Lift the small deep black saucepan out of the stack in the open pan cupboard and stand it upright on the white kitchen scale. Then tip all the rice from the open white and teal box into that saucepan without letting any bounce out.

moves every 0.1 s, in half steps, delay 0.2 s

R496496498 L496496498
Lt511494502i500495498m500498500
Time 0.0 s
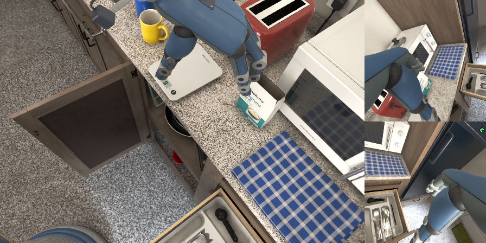C564 R497635212500600500599500484154t526483696i537667699m507668700r478668694e418528122 L514620332500600500401500516153t526517696i537333698m507332700r478331694e426517260

Lt559458501i503476489m500486498r499494498
Lt591411479i506455473m500464493r498481493
R498498497 L498496497t577374447i508448462m501438473r494454477
Lt512368427i506466472m501444468r494455474
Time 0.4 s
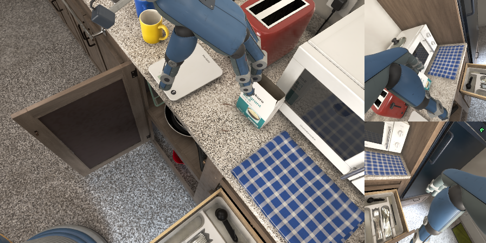C564 R497635212500600500599500484154t526483696i537667699m507668700r478668694e418528122 L514619332500600500401500516146t570492700i539318692m507322699r477327692e426517260

Lt470408445i504483483m501468475r494465473
Lt471460477i502492491m500488488r497486487
Lt486490496i501500499m500497497r499495495
Lt499500500i498524512m500517513r501507506
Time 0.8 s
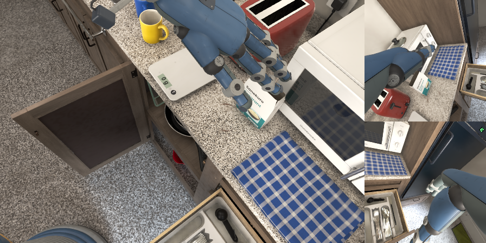C564 R497635211500600500599500484154t526483696i537667699m507668700r478668694e418528122 L514619332500600500401500516047t604342623i546280665m508258666r470274661e426516260

Lt503504503i496562514m500558528r503537521
Lt507508505i496578500m501587516r505573520
Lt507507503i498557487m501577496r505576500
Lt505504501m500542490r503551491
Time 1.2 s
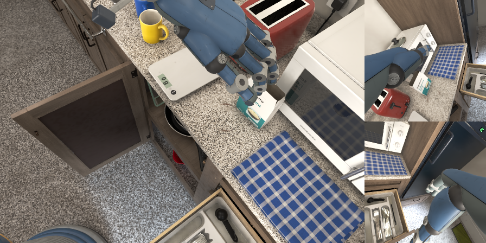C564 R497635212500600500599500484154t526483696i537667699m507668700r478668694e418528122 L514620332500600500401500516000t601342624i542330681m508301689r472301677e426517260

Lr501522493
Lt501501501m500506497r500512496
Lm500504497
L492504496
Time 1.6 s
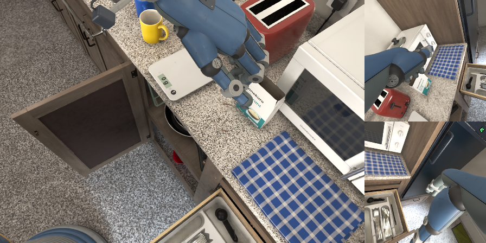C564 R497635211500600500599500484154t526483696i537667699m507668700r478668694e418528122 L514619332500600500401500516000t607347626i541370668m508361680r476369672e426517260

L485518494
L469544489500498497500
L454570482499498496500
L440594478498496494500
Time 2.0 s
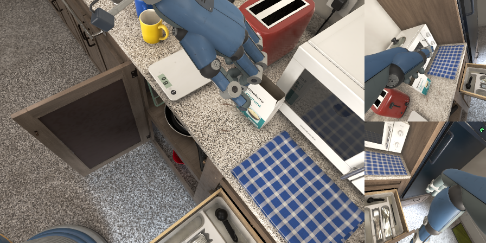C564 R497635211500600500599500484154t526483696i537667699m507668700r478668694e418528122 L513621332500600500401500516000t607348627i541370668m508364678r476374669e426517260

L431610472498496494500
L427618473496494495500
L424622473498494497500
L425624474498496497500
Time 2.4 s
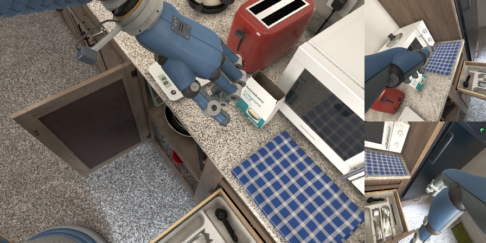C564 R497635211500600500599500484154t526483696i537667699m507668700r478668694e418528122 L504638328504600499401504513000t607348627i541370668m508364678r476374669e425516260

L427626473498496497500
L429626476496496495500
L430628478496494495500e572548551
L434630483496494495500e585564556
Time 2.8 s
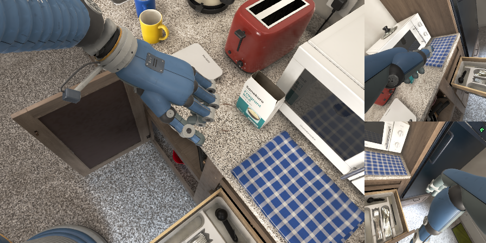C564 R497635211500600500599500484154t526483696i537667699m507668700r478668694e418528122 L495656325507600498401507511000t607348627i541370668m508364678r476374669e428517264

L435632484498494494500e597580562
L440634488497492492500e603594572
L443636491497492492500e605610581
L445636494496492491500e604626594
